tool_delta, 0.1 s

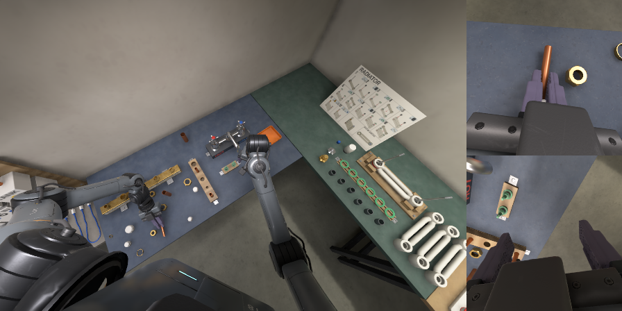R 83 712 236, 0 100 0, 93 0 -37, 94. L -381 918 -31, 28 71 -65, -92 0 -40, 11. Base. Head 22 69. Camera 943, 0 93 36, 100 0 0

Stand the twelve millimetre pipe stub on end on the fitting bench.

R500500500 L514500486500500498489 B500500500 E501500
